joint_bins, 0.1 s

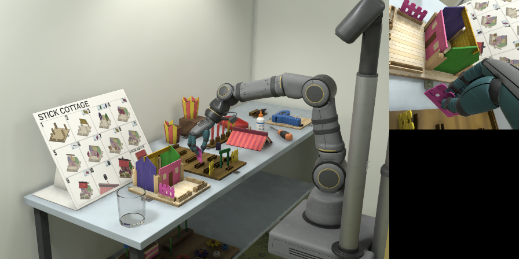R joints -14 5 -11 101 35 53 -64, 480 110 82, 0 0 -100, 64 77 0, 2, tips 13 33 105, 17 47 105, 3 47 105. Torso joints 331. Base. Camera -380 1413 653, 53 -79 -30, -83 -56 0

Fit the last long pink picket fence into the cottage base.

128 132 130 123 130 137 119 0 128 128 128 128 128 128 128 128 128 128 128 128 128
